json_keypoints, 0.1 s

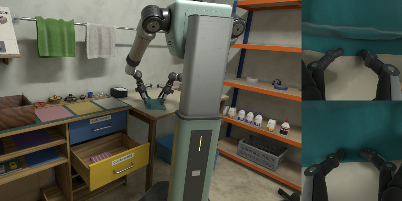R 560 11 782, 3 33 -94, 98 -18 -3, 30, tips 0 -25 145, 23 103 129, 0 23 146, -23 102 129. L 580 151 782, -7 -31 -95, -99 17 2, 31, tips 0 25 145, 23 -103 129, 0 -24 147, -23 -103 129. Base. Camera -1021 465 1286, 93 -21 -29, -20 -98 6
{"right": {"points": [555.5, -27.9, 894.9, 535.0, 15.9, 782.2, 584.3, 6.9, 780.9], "thumb": [0.0, -24.8, 145.1], "index": [23.0, 102.8, 128.6], "middle": [0.0, 23.0, 146.5], "ring": [-23.0, 102.3, 129.1]}, "left": {"points": [588.7, 188.3, 895.5, 555.0, 155.2, 782.3, 605.3, 146.7, 781.3], "thumb": [0.0, 25.1, 145.0], "index": [23.0, -102.7, 129.1], "middle": [0.0, -23.7, 146.9], "ring": [-23.0, -102.6, 128.9]}, "base": [0.0, 0.0, 0.000]}

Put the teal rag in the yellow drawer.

{"right": {"points": [555.6, -27.7, 893.3, 535.2, 16.0, 780.6, 584.3, 7.0, 779.4], "index": [23.0, 102.9, 128.5], "middle": [0.0, 23.8, 146.6], "ring": [-23.0, 101.8, 129.8]}, "left": {"points": [588.3, 187.4, 893.5, 554.6, 154.3, 780.3, 604.9, 145.8, 779.3], "thumb": [0.0, 25.7, 145.0], "index": [23.0, -102.2, 128.9], "middle": [0.0, -23.6, 146.9], "ring": [-23.0, -102.3, 129.1]}, "base": [0.0, 0.1, 0.000]}
